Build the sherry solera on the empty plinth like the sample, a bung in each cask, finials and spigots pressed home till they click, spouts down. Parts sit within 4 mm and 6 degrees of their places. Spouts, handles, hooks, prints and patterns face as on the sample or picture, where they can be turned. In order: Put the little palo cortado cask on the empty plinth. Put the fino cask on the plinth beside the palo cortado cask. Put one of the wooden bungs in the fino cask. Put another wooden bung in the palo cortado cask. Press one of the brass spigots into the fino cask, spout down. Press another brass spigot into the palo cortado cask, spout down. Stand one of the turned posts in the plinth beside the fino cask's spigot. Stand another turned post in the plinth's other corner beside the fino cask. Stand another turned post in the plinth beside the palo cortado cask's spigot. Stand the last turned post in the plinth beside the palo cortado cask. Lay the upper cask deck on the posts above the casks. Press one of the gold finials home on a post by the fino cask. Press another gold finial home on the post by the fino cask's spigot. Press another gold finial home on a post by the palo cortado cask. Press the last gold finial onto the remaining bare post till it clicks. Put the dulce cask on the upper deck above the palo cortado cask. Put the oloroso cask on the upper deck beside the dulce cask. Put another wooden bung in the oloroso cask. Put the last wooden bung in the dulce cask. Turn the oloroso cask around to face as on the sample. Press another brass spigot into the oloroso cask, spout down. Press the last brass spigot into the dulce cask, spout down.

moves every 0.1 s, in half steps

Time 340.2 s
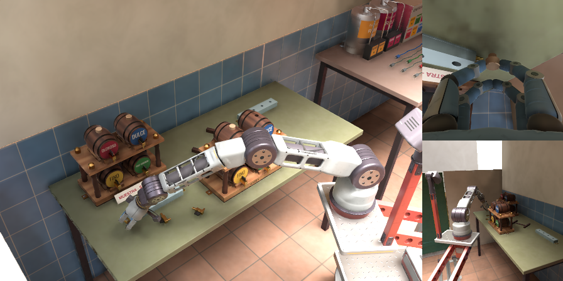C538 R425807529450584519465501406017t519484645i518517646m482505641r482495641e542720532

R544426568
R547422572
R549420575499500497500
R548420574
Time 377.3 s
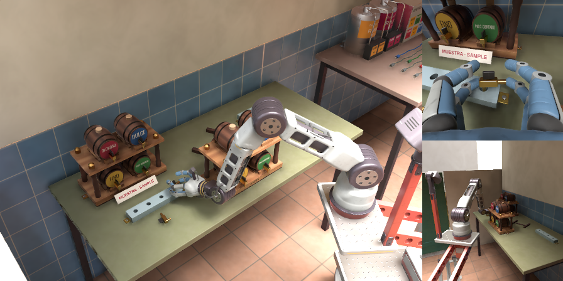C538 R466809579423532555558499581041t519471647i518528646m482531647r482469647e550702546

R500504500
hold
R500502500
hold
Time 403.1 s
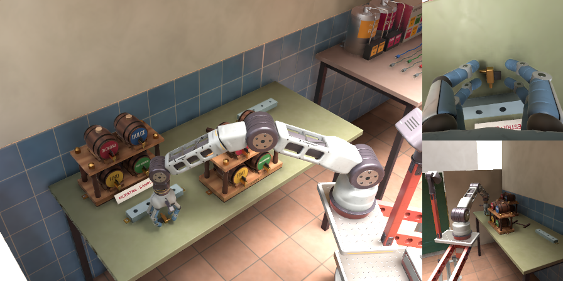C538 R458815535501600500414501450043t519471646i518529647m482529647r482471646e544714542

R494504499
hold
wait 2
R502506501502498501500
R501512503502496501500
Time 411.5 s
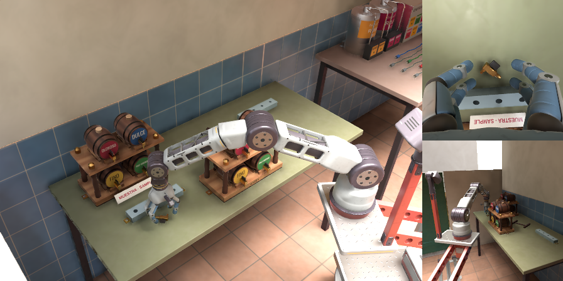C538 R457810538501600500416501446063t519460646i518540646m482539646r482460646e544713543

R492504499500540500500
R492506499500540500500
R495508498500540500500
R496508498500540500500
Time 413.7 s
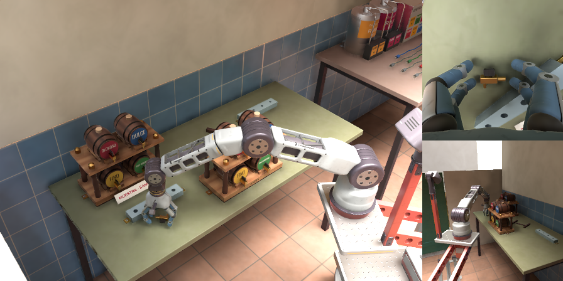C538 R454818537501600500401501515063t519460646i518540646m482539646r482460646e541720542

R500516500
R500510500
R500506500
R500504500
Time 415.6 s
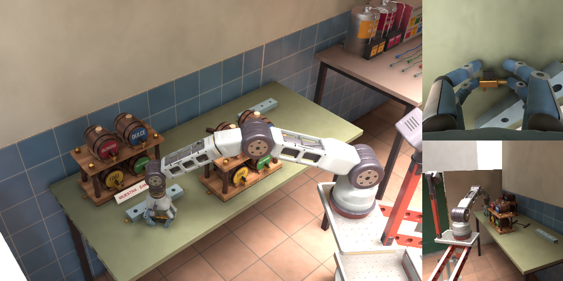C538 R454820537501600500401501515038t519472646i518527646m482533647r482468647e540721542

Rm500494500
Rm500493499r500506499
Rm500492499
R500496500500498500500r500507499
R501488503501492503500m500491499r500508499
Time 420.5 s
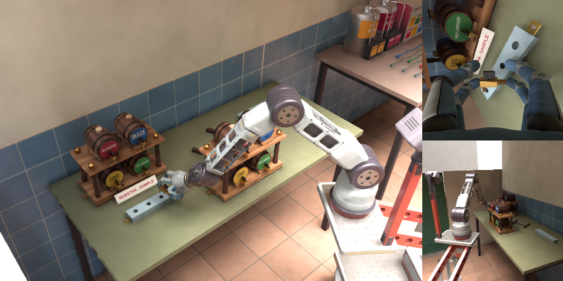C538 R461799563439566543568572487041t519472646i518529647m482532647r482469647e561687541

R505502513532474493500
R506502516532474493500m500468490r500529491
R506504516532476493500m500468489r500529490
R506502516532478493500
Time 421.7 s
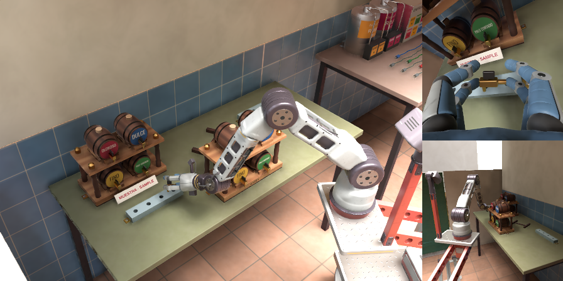C538 R463801572427546550568538563041t519472646i518529647m482531647r482469647e557691543

R505504518535482490500m500464487
R504506520535482490500
R506506520533484491500m500464486r500533488
R507506519533486491500m500463486
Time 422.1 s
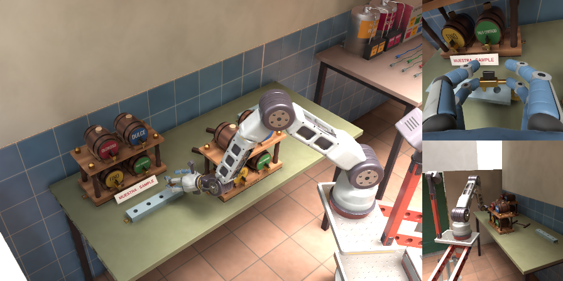C538 R464802576424540552562516577041t519472646i518529647m482531647r482469647e555693545

R505506518528488491500
R504506515526490492500
R503508512518494495500m500462485r500534487
R504514506510496498500
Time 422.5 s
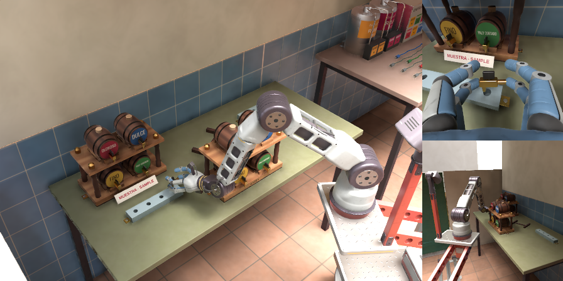C538 R465803579423535553557501582041t519472646i518529647m482531647r482469647e554696546

R501514503504498500500
R502510501r500535487
R500502500m500461484r500535486
hold
Rr500536486
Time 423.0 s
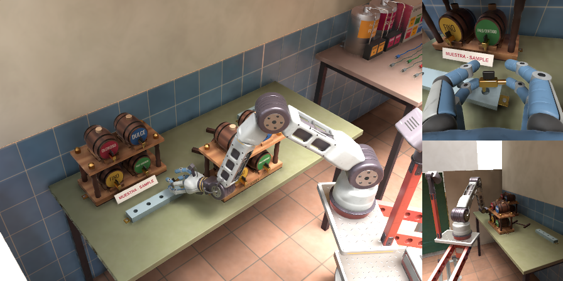C538 R465805579423534553556500583041t519472646i518529647m482531647r482469647e552698546

R500500500
R502502501502502501500
R502506501503504503500r500537485
R502510501
R500512500
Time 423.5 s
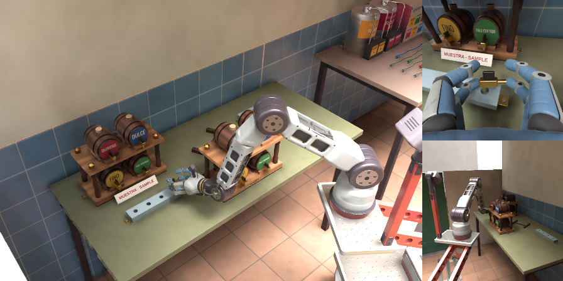C538 R466806579423533555558500582041t519472646i518529647m482531647r482469647e551699546

R500512500
R500514500
R500512500
R500510500r500538485
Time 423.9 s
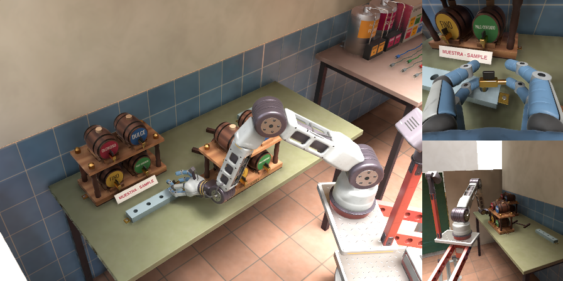C538 R466808579423533555558500582041t519472646i518529647m482531647r482469647e550701546

hold
R500504500
hold
Rr500538484
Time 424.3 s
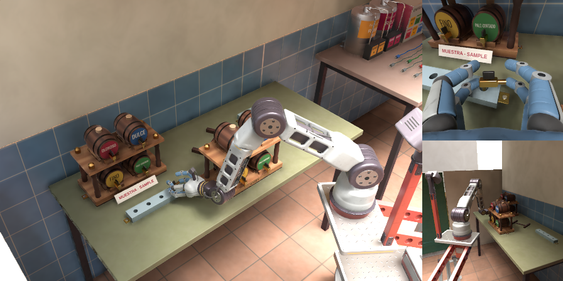C538 R465809579423532555558500582041t519472646i518529647m482531647r482469647e549702546

hold
hold
Rt500496500i500504500m500465486r500535486
Rt500492500i500508500m500468488r500531488
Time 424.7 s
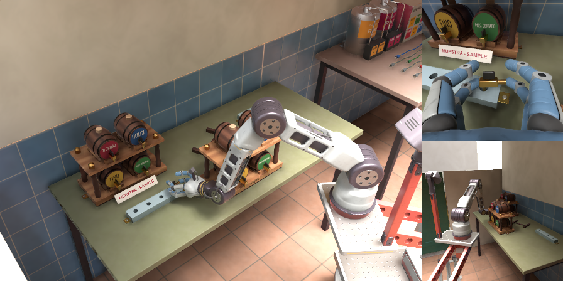C538 R466809579423532555558500582045t519469646i518530647m482531647r482469647e549702546

Rt500489501i500511500m500473490r500527490
Rt500489500i500512500m500477492r500522492
Rt500492500m500480493r500520493
Rm500482494r500518494
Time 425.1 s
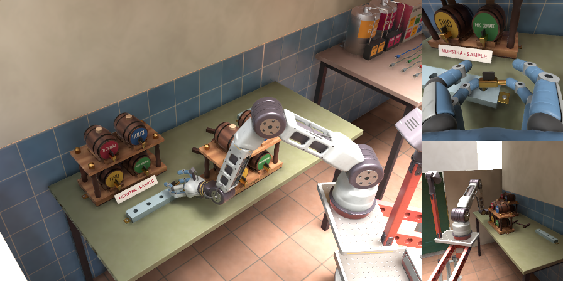C538 R466809579423532555558500582069t519457647i518542647m482531646r482468646e549702546

Rm500485495r500516495
Rm500487496r500513496
Rm500489497r500511497
Rm500491498r500509498
Rm500493499r500507499
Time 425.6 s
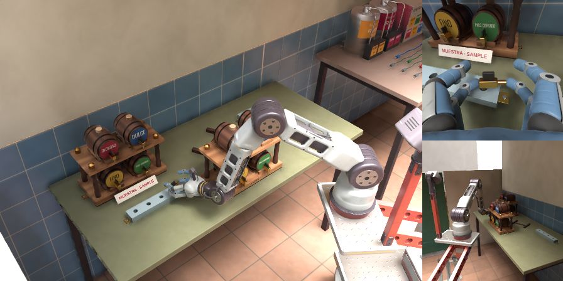C538 R466809579423533555558500582071t519456647i518543647m482532645r482468645e549702546

Rm500495499r500505499
Rm500498500r500503500
Rm500499500r500501500
Rm500502501r500499500
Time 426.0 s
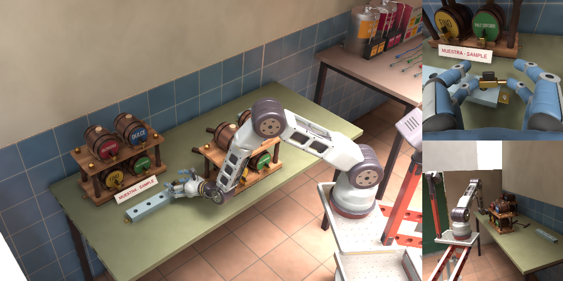C538 R466809579423533555558500582071t519456647i518543647m482533645r482467645e549702546

Rm500504501r500497501
Rm500505501r500495501
Rm500507501r500492501
Rm500507500r500492500
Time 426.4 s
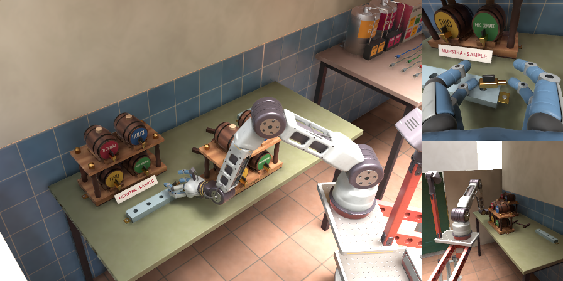C538 R466809579423533555558500582071t519456647i518543647m482538647r482462646e549702546

hold
Rm500503500r500497500
Rm500502500
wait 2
R501480498t500504500i500497500m500496500r500504500
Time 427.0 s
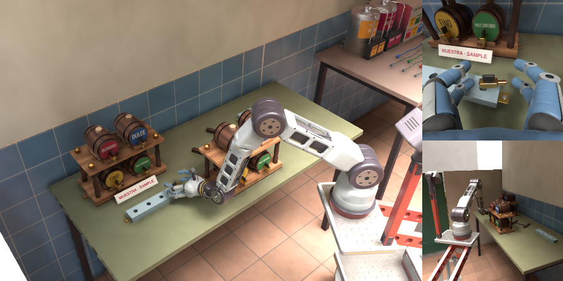C538 R466809579423533555558500582071t519456647i518543647m482544647r482457646e549702546

R501462498t500507500i500493500m500493500r500507500
R503456497492502503500t500510500i500490500m500490500r500510500
R506466496484506506500t500511500i500489500m500489500r500511500
R510466492476510509500t500511500i500488500m500488500r500512500
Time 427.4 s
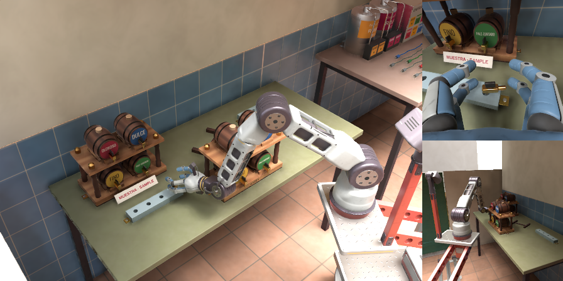C538 R466802579423534554559505580052t519467647i518534647m482534647r482466647e554696546

R511468490469512510500t500511500i500488500m500488500r500512500
R512468488466514511500t500503499i500496499m500497499r500503499
R513468491466516513500t500507498i500491498m500491498r500509498
R513470491466516513500t500502500i500498500m500498500r500502500
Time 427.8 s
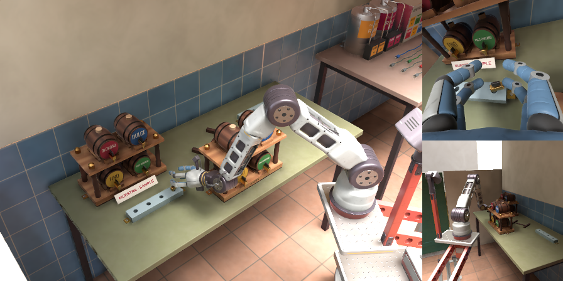C538 R469796577425540553565527571032t519476646i518524646m482524646r482476646e560688545

R512470492464516512500t500501500i500498500
R510472492465516510500t500504499i500493498m500493498r500507498
R511472490465518510500t500499500i500501500m500501500r500499500
R510474492466520511500t500503500i500495499m500495499r500505499
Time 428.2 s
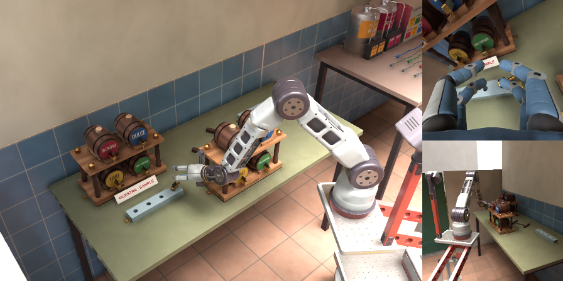C538 R471790575428547551569548554023t519480645i518519645m482519645r482481645e566681545

R510474492466520511500t500498502i500503502m500502502r500497502
R510476492466520511500t500501500i500498500m500497500r500502500
R510476492466520511500t500499501i500503501m500502501r500498501
R510476493466520511500
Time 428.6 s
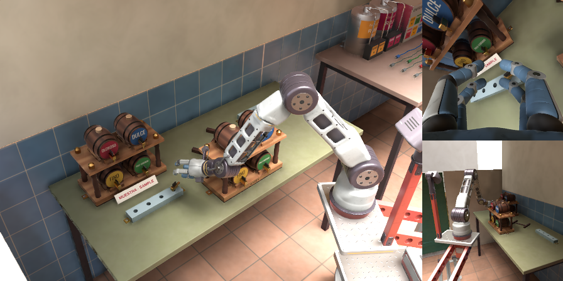C538 R474786573431553550571564531024t519479646i518520646m482519646r482480646e572676545

R510476493467520509500
R510476493467522509500
R508476493467524509500m500501500r500499500
R508476493469524510500
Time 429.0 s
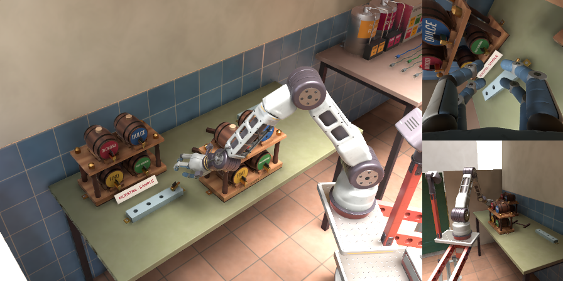C538 R476781572434559547568573504027t519478647i518522646m482521647r482479646e577672545

R508478493469524510500
R508478493469524510500
R510478493470524508500
R510478493470526508500
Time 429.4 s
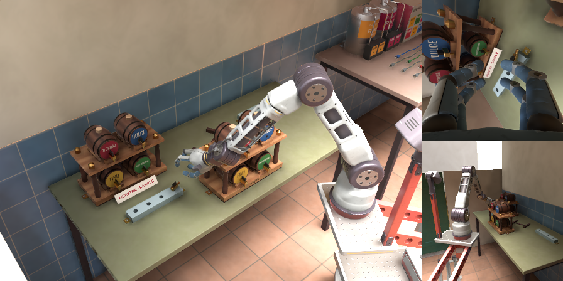C538 R477777570438564545561575477027t519478647i518522646m482521647r482478646e582669545

R510478493470526508500
R507480494470526508500
R507478494470526508500
R507480494471528506500
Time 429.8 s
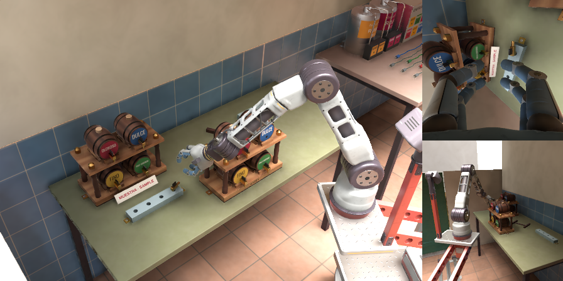C538 R479773569442570542550571451027t519478647i518522646m482521647r482478646e586666546

R510478493473528507500
R510480493473528507500
R507480494473528505500
R507478494473530505500
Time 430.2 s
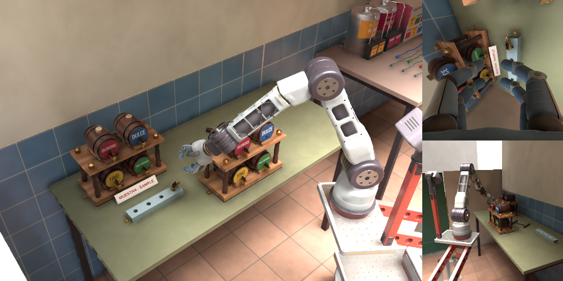C538 R481769567446575539535562429027t519478647i518522646m482521647r482478646e589664546

R508480493473530505500
R508480493473530505500
R505482494473530505500
R503486493473532505500
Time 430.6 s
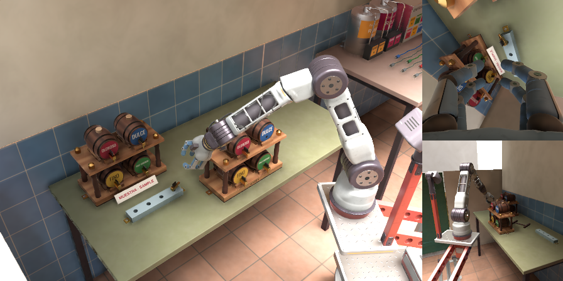C538 R483765566451580535516548414027t519478647i518522646m482521647r482478646e592663547

R499496493476532504500
R493506497476532504500
R490516502477532503500
R489518504476534504500
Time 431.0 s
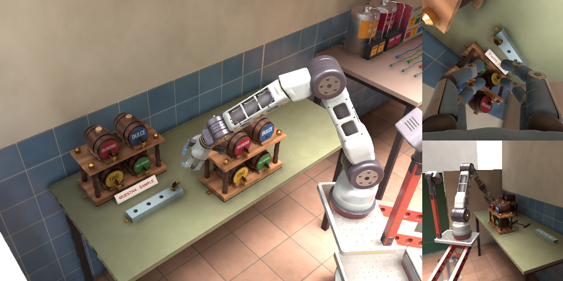C538 R482765565456584532494533406027t519478647i518522646m482521647r482478646e590664547

R489520504477534503500
R490518507479534503500
R490520507479534503500
R489520506479534503500
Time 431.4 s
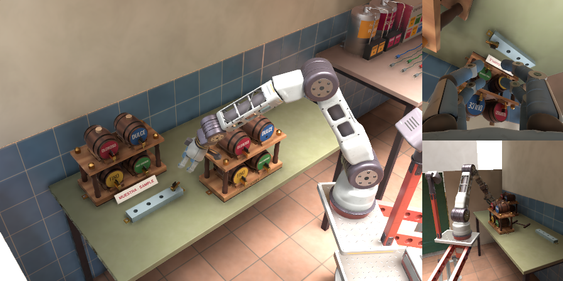C538 R480769566461587529470518406027t519478647i518522646m482521647r482478646e585667548

R489520504479534502500
R489522504479534502500
R489520504479534502500
R488520508479536502500
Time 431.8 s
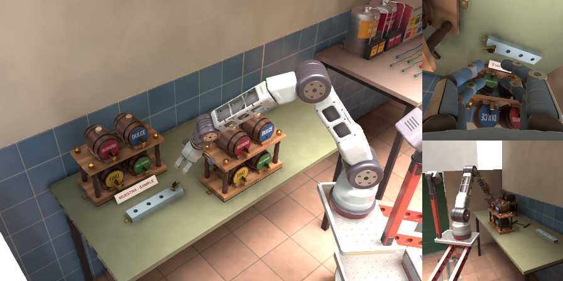C538 R478774566466591524448504415027t519478647i518522646m482521647r482478646e581670550

R489520506482536501500
R489520506482536501500
R489522504483536499500
R490520507483536499500
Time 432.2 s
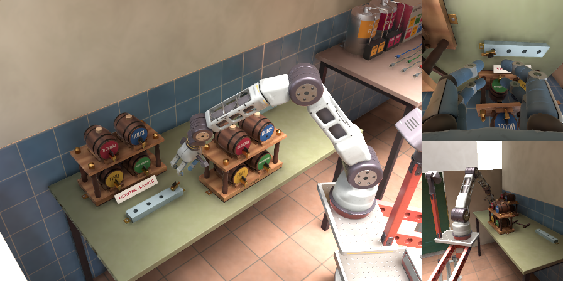C538 R476778568472594521428494431027t519478647i518522646m482521647r482478646e575673551

R489522506483536499500
R488520508485538500500
R489522506486538498500
R489522504486538498500
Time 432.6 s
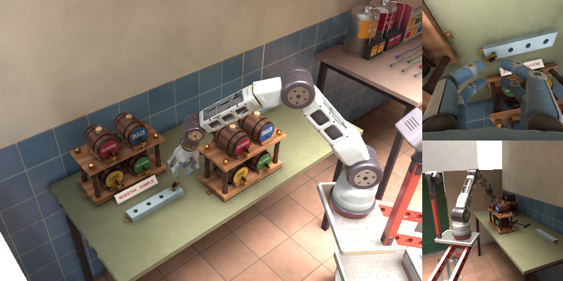C538 R474782569478596517413488453027t519478647i518522646m482521647r482478646e570677553

R489524506486538498500
R489522506486538498500
R488524508486538496500
R486524507488538497500
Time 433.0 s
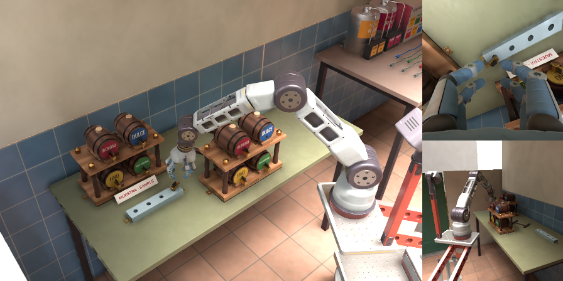C538 R472787570484598513403486479027t519478647i518522646m482521647r482478646e565682555

R486526507488538497500
R489524506488538497500
R488526508489538495500
R486526507489538495500
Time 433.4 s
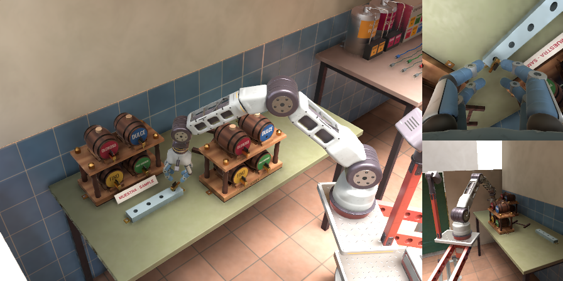C538 R469792571489599509401489507027t519478647i518522646m482521647r482478646e560688557

R486528507489540495500
R486528507492540494500
R486530507492538494500
R486528507492536494500
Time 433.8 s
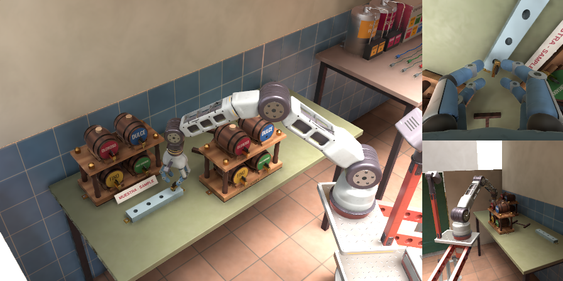C538 R466797572495600504406494534027t519478647i518522646m482521647r482478646e554696559

R488528508494532495500
R487524505496528494500
R489520506497522497500
R494512504497514497500
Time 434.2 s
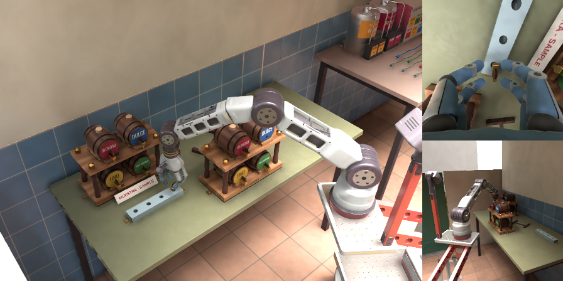C538 R464802573500600501415499552027t519478647i518522646m482521647r482478646e550703561

hold
R498500499500500500500
R500500500
hold
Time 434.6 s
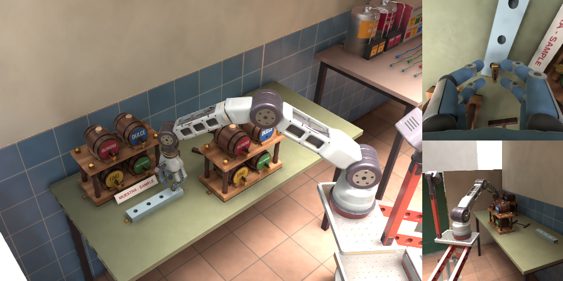C538 R464803573500600501416499554027t519478647i518522646m482521647r482478646e549704561

R500502500500502500500
R497506501498506499500
R497508503498506499500
hold
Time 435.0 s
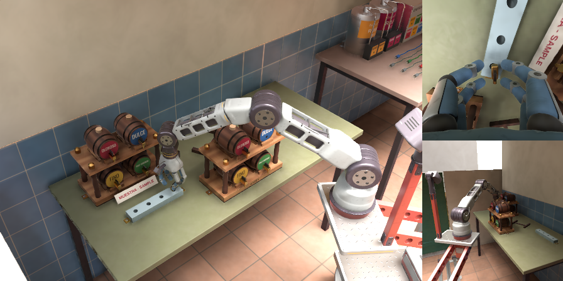C538 R463804574500600500418500557027t519478647i518522646m482521647r482478646e549705561

R500500500500502500500
hold
hold
R497508501500498500500
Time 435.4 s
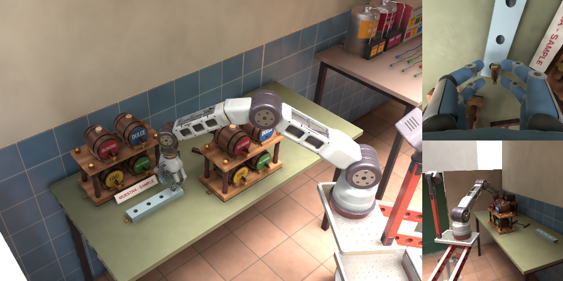C538 R463804574500600500418500557027t519478647i518522646m482521647r482478646e549705561

R494516504500496500500
R496526505
R499530502
R500528500
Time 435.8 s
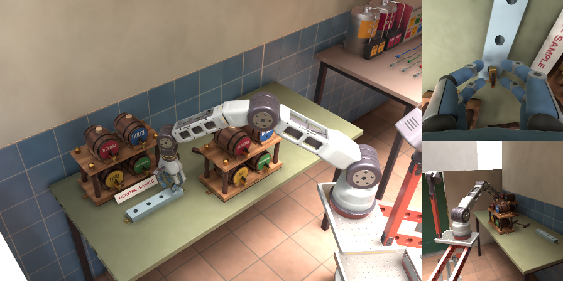C538 R463808574501600500417500556027t519478647i518522646m482521647r482478646e547707562

R500524500
R500516500
R500512500
hold
